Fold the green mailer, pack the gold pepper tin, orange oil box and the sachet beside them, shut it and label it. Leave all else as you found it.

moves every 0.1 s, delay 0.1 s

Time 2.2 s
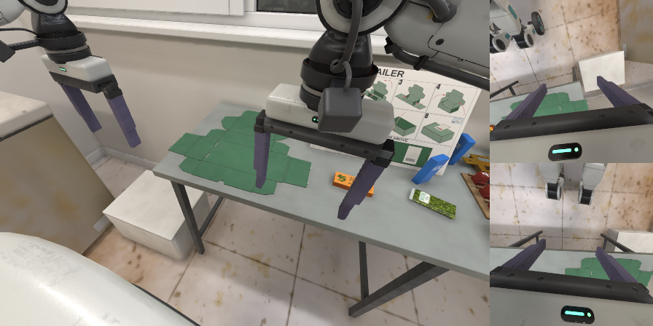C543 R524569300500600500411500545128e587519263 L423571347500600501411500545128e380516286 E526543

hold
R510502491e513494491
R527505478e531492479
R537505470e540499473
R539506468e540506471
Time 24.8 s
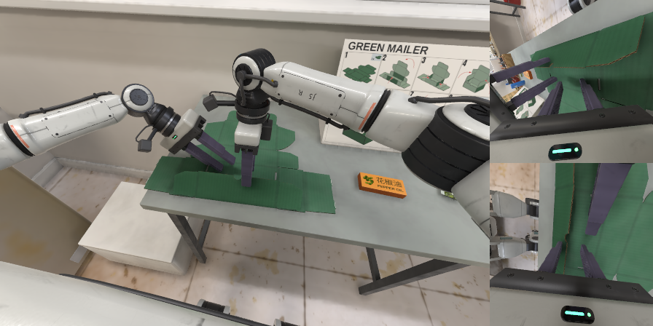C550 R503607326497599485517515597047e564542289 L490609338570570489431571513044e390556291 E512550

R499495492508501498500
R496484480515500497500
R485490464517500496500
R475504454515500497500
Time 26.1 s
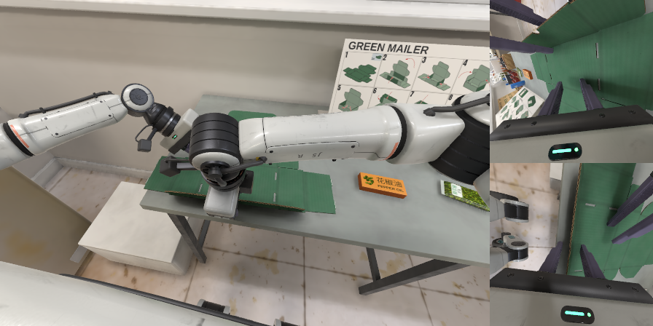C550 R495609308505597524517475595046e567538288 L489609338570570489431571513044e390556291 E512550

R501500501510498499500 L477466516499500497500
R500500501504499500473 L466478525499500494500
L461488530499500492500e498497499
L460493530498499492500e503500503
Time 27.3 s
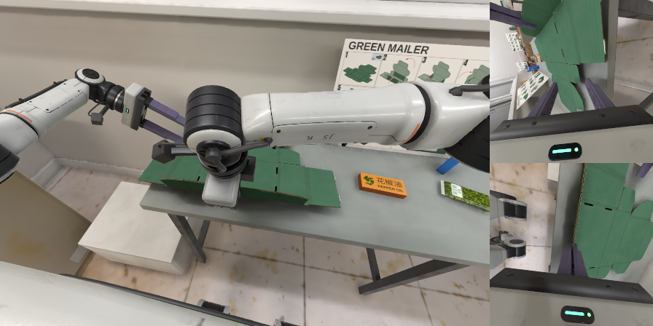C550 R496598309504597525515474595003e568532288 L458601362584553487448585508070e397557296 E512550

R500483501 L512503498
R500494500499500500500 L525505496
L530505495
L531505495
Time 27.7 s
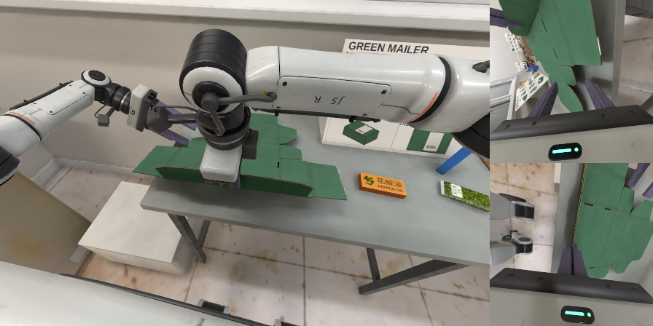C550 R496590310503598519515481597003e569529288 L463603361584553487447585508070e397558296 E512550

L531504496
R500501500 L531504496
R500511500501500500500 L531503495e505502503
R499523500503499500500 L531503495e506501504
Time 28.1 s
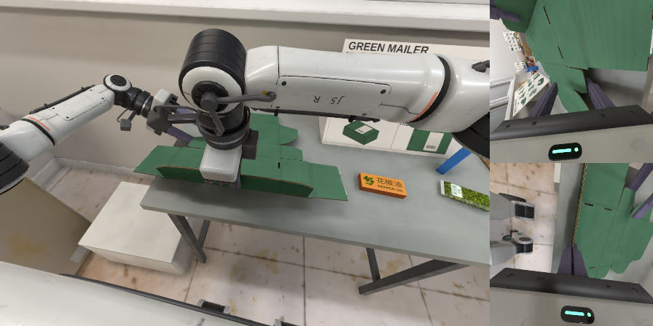C550 R496591310503598519516481597003e568529288 L478605359584553487447585508070e399560297 E512550

R499528499504499499500 L520501497
R499528499504499499500 L507500498
R499528498504499500500
R500527498503498500500
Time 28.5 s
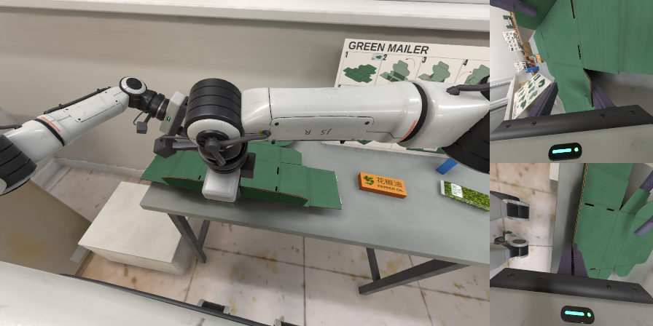C550 R496601310504597524516475596003e568533288 L485605358584553487447585508070e400561297 E512550

R500517499502498499500
L500500501
hold
hold
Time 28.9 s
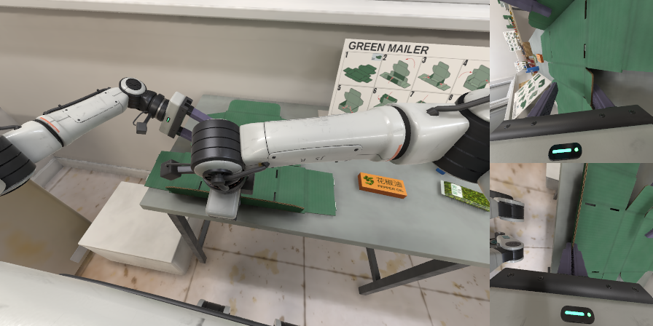C550 R496609309504596528515471595003e568537288 L485605358584553487447585508070e400561297 E512550

R500501500499499500540
R500501499500499500540
R500500499500500500540
R501500500500500499531
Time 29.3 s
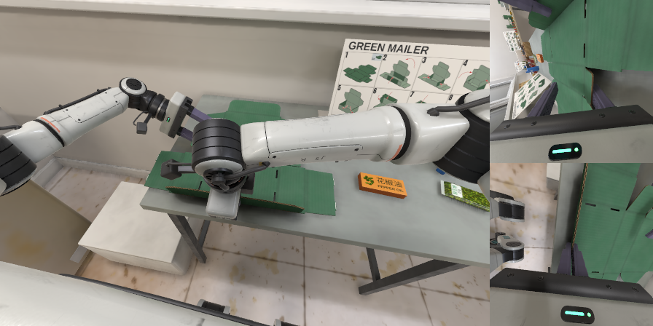C550 R496609309504596528515472595015e568537288 L485605358584553487448585508070e400561297 E512550

hold
hold
R500500501498500500500
R500507502484500502500
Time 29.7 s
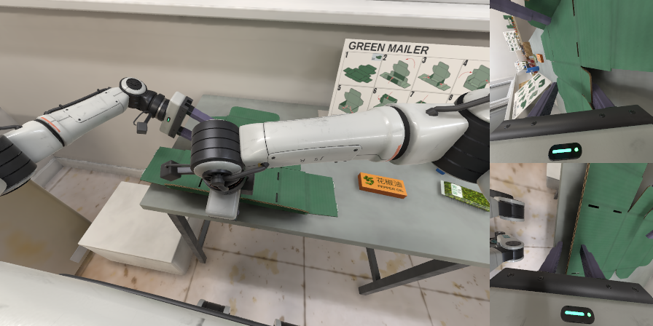C550 R496609309505596528515471595046e568537288 L485605358584553487448585509070e400561297 E512550

R501514503469500505500
R501517503474500505500
R499518501489500503500
R499514498 L499499497510507498500
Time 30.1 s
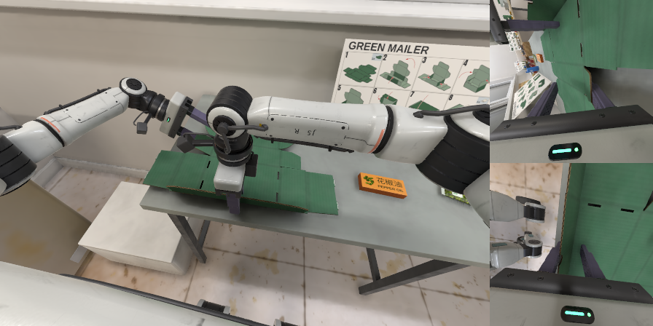C550 R496614310499600495516505599046e567544288 L485606358584553487447585508071e400561297 E512550

L498499493524516496500
L497499492532520495500
L497500492534521495500
L498497492531520495500
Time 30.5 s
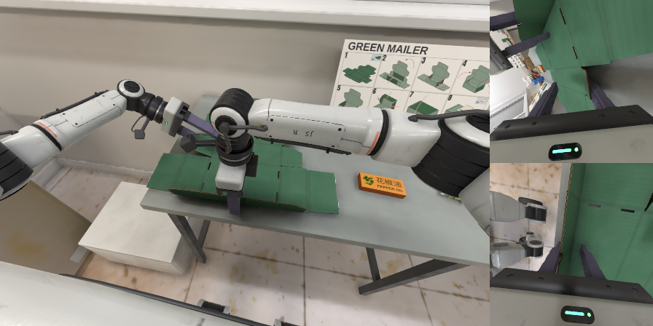C550 R496615311499600496516504599046e567544288 L484606355584553487457579543071e398563295 E512550

L498493491526517496500
L498491489522515496500e489497492
L498493486521515496500e489497492
L497495484521515496500
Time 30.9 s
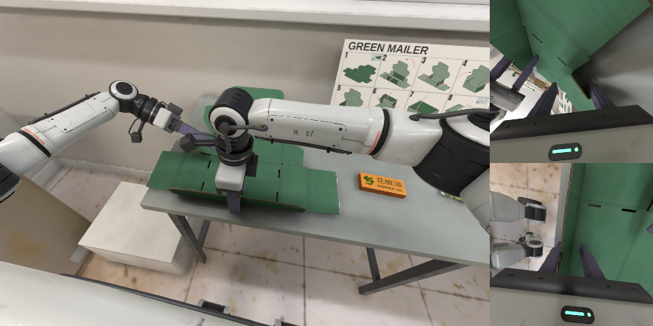C550 R496614311499600497516503599045e567543288 L482604352584553488477554581072e394563292 E512550

R499512498 L497497483521515496500
L497498482521516497500
L497500482521516497500
L497501483519514496500
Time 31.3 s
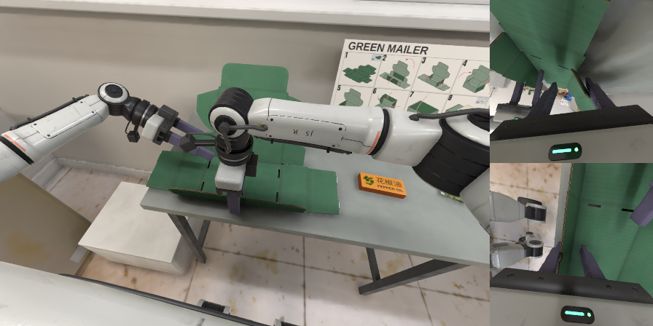C550 R496614311500600497516503599045e567543288 L479602346584554489497525597072e389563287 E512550

L498502484516512497500
L500501489510509498500
L501500494504505499500
hold
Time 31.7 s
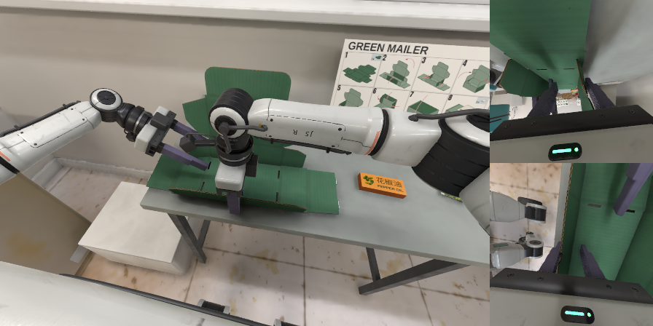C550 R496615311499600497516503599046e567544288 L478603341584553488514501599071e385564283 E512550

hold
hold
L500501501499500500460
L501501504499500500460
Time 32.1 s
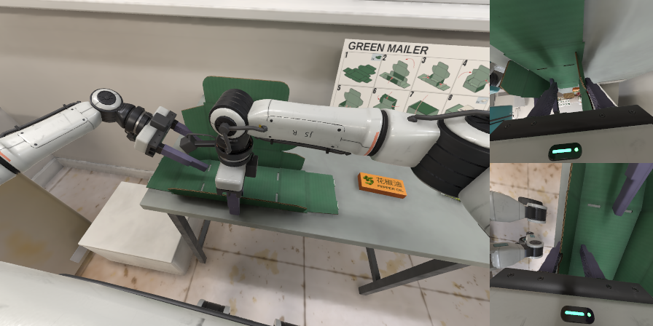C550 R496615311499600496516504599046e567544288 L478603340584553487515500599071e385564282 E512550

L501501509500501500460
L502502514
L503503516499501500460
R500508498 L503503515499500500463e511500511
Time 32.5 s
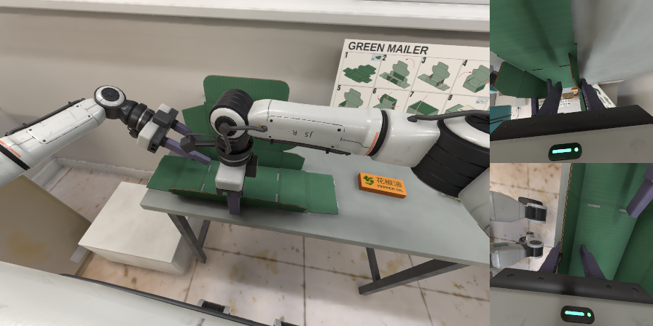C550 R496615311499600496516504599046e567544288 L478603344584553487516500599037e389565286 E512550

R503504498 L502503508
R506500498498501500500
L500503500500500500500
R503500500
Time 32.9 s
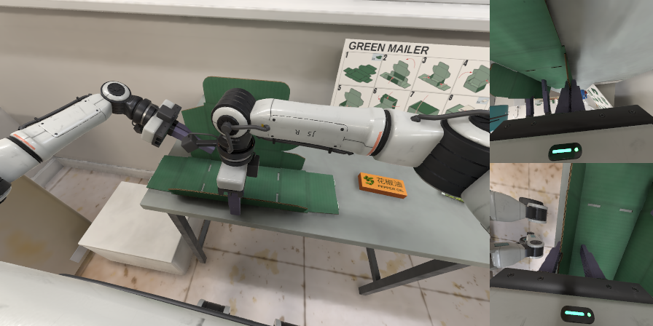C550 R497615310499600495516505599046e568544288 L480603348584553486516501599003e392565289 E512550

hold
hold
R500478499
R500455499
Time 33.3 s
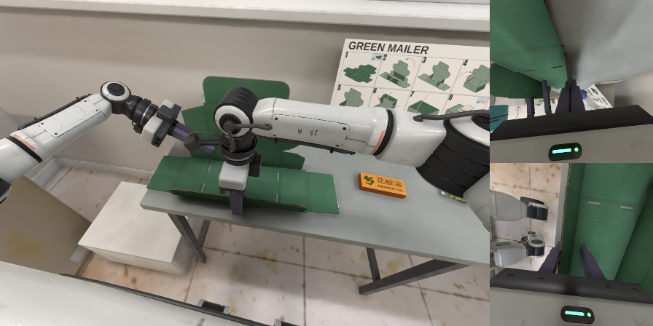C550 R498615310499600494517506598046e569544288 L479603348584553486516501599003e392565289 E512550

R501447499501500501500
R506451500501500503500
R520467505501500508500
R535484510503500514500
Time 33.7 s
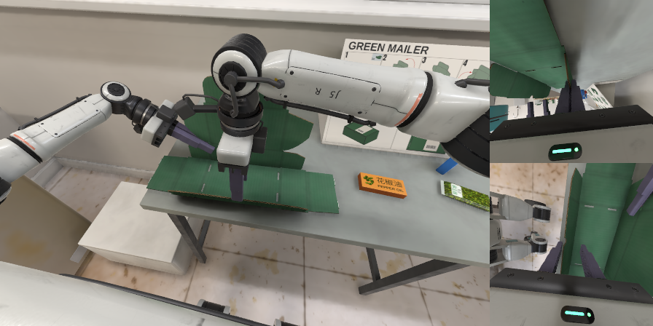C550 R499593310497600496517504599046e572533288 L479603348584553486516501599003e392565289 E512550

R544496513504500518500
R545501513504500519500
R545503514504500519500
R545503514504500519500
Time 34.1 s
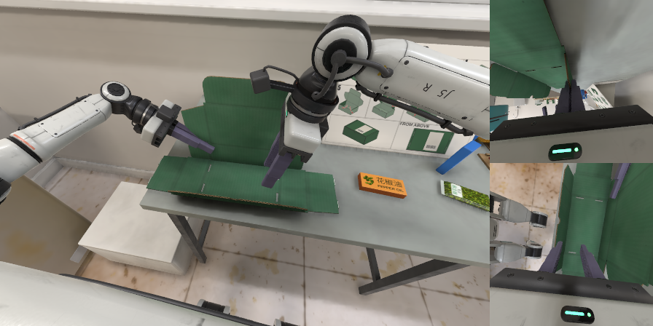C550 R516589315472596502516503599046e600539277 L479603348584553486516501599003e392565289 E512550

R546503515504500519500
R544504518504501520500
R539507524504500521500
R533511532504500520500
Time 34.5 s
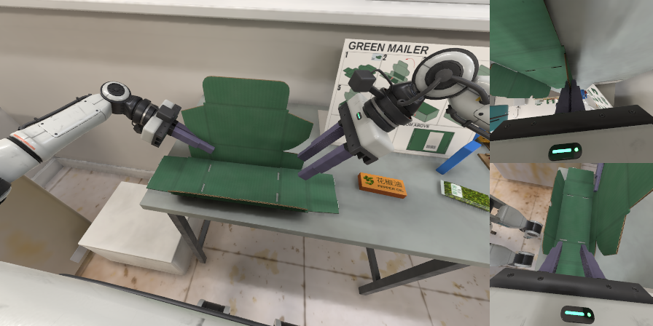C550 R537591322444583508516501599046e619550258 L479603348584553486516501599003e392565289 E512550

R525515539504500520500
R515518543503500519500
R504521541503500516500
R493523536503500513500
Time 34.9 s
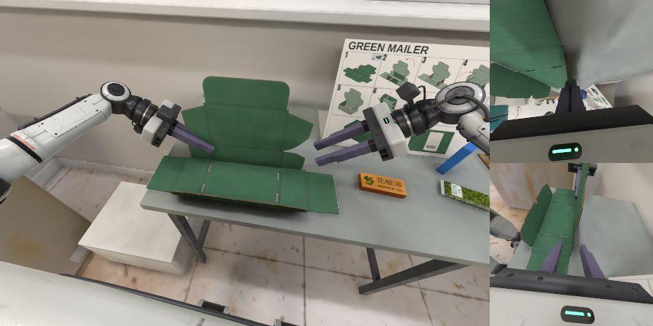C550 R548596338421561512515501599046e617560257 L479603348584553486516500599003e392565289 E512550

R479523524502501507500
R469521510501501502500
R476512495
R488504484
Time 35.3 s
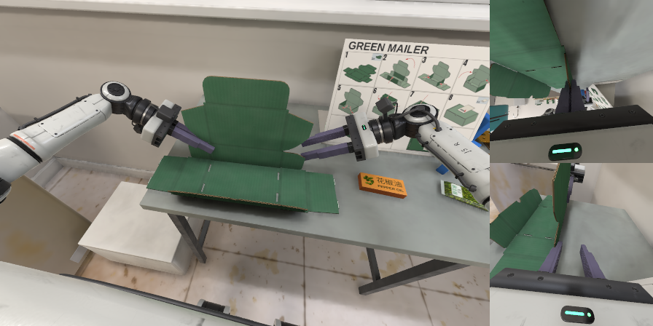C550 R540607348414549513515500599046e606568264 L479603348584553486516501599003e392565289 E512550

R491500481
R486500483
R480500487
R477500490
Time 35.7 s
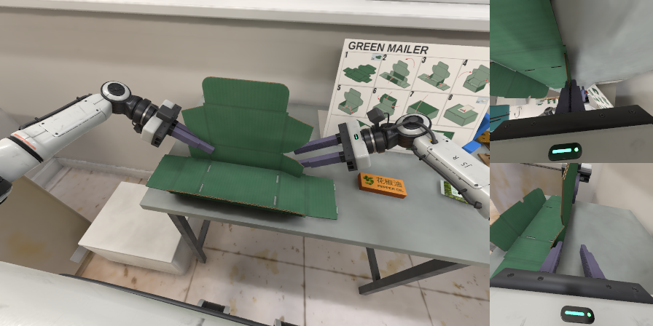C550 R536607342415550514516500599045e610570259 L479603348584553485517500598003e392565289 E512550

R476500494
R477500497
R480500505
R484500513
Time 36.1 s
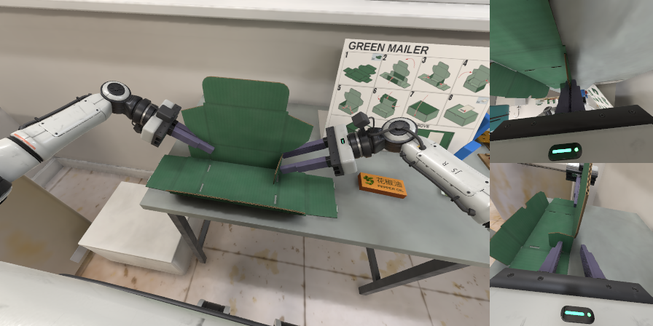C550 R526607339415550514516500599046e609571259 L479603348584553486516501599003e392565289 E512550

R490500517
R494500516
R497500510
R501500502
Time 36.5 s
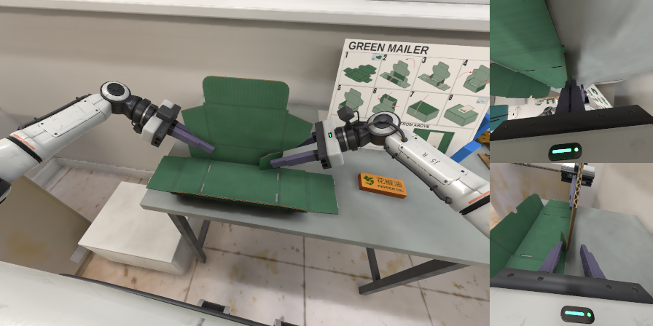C550 R521607345414550513515500599046e603571265 L479603348584553486516501599003e392565289 E512550

R509496491
R519491483
R531484485
R538480487
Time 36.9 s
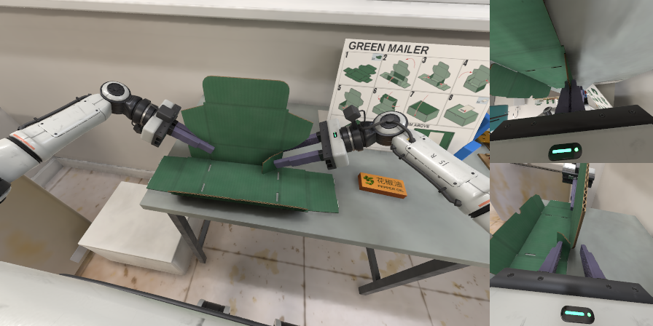C550 R525605341415550514516500599046e607570261 L479603348584553486516501599003e392565289 E512550

R535482479501499500500
R526490466503499500500
R514499457504500500500
R506505453504500499500
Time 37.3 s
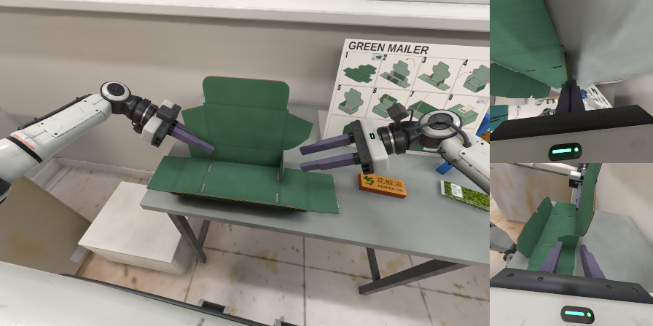C550 R539598331415550515516497599046e619567249 L479603348584553486516501599003e392565289 E512550

R503507451504499499500
R502507451505499500500
R502507451505499500500
R501508452504499500500
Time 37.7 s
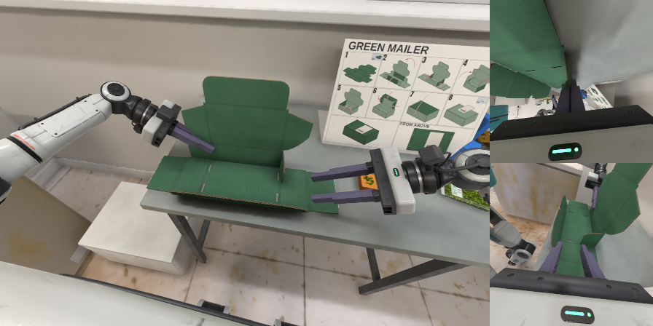C550 R541600310416550519516489598046e629565228 L479603348584553486516500599003e392565289 E512550

R493511460504499500500
R483515471503499500500
R475518488
R471518503e492519517
